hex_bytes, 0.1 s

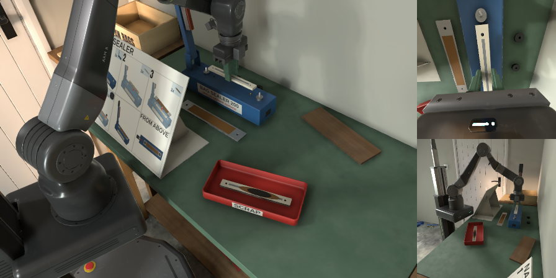R 28 625 908, 0 100 0, 68 0 73, 21. Base. Camera 736, -5 71 70, 100 7 0

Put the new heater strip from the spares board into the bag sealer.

7FC7FA814800800800E1E800800800
